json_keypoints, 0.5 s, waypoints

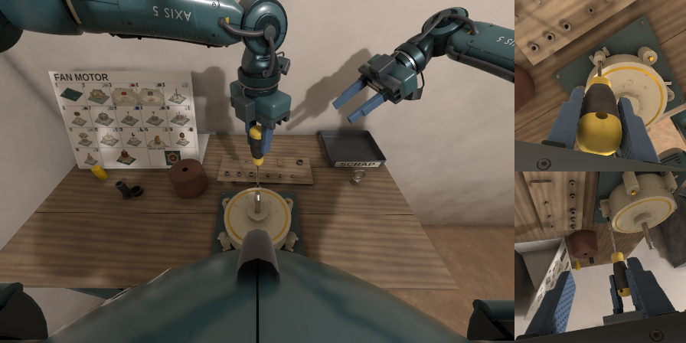R 507 -205 255, -20 72 -66, -97 -26 1, 52. L 429 -3 221, 0 0 -100, -72 -69 0, 32. Base. Head 0 49. Camera 107 0 492, 66 0 -75, 0 -100 0
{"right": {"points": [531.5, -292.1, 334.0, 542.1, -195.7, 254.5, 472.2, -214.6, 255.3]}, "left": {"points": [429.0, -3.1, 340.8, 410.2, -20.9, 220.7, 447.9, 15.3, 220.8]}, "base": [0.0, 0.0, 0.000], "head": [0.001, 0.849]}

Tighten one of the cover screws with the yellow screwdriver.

{"right": {"points": [530.5, -291.4, 334.4, 542.4, -195.1, 255.0, 472.4, -213.6, 255.1]}, "left": {"points": [427.6, -2.1, 335.6, 417.2, 4.8, 215.9, 435.5, -4.0, 215.5]}, "base": [-0.5, -0.2, 0.000]}
